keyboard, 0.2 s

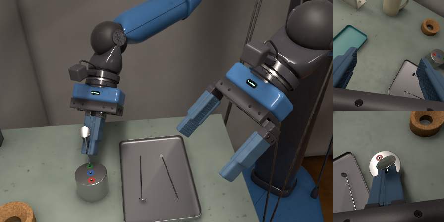R -151 514 521, -15 69 -71, -98 0 21, 2. L 59 374 379, -66 64 -40, -52 0 85, 94. Camera 1453, 0 63 78, 100 0 0

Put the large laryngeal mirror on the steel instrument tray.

R> x2
